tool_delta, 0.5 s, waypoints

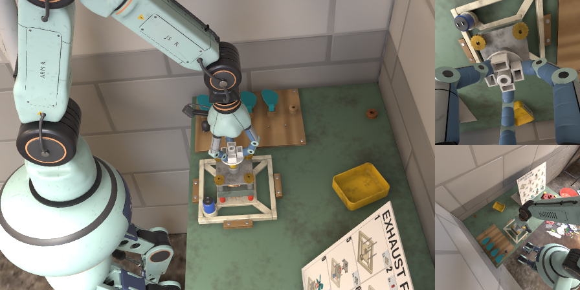R -56 887 723, 1 100 0, 70 0 72, 36, tips 0 -25 145, 22 14 145, -22 14 145. Base. Camera 1035, -8 77 64, 99 10 0

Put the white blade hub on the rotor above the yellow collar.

R500500520500500502486t500529485i465479475m534478476 B500500500
